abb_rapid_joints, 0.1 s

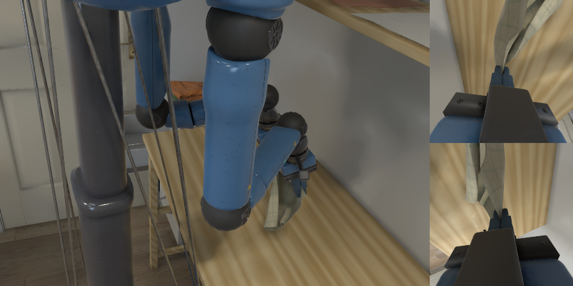R joints -34 -5 109 -12 -92 -50, 414 -45 952, 29 -4 -95, 95 -13 30, 7. L joints -16 -8 113 -2 -88 -82, 437 122 954, 29 -4 -95, -94 14 -30, 6. Torso joints 821. Base. Camera -234 -774 1665, 38 76 -52, 91 -41 7
T_ROB_R: MoveAbsJ [-33.9,-4.7,109.4,-11.6,-91.7,-49.7], vmax, fine, tool0;
T_ROB_R: g_MoveTo 6.6;
T_ROB_L: MoveAbsJ [-16.0,-7.9,112.8,-2.2,-87.7,-82.4], vmax, fine, tool0;
T_ROB_L: g_MoveTo 5.9;
Set_torso [821.4];
Set_base [0.0,0.0,0.0];

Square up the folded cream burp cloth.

T_ROB_R: MoveAbsJ [-32.9,-2.7,109.6,-12.6,-93.4,-48.3], vmax, fine, tool0;
T_ROB_R: g_MoveTo 7.6;
T_ROB_L: MoveAbsJ [-15.1,-4.3,111.5,-1.2,-88.9,-86.3], vmax, fine, tool0;
T_ROB_L: g_MoveTo 4.7;
Set_base [0.1,0.1,0.0];
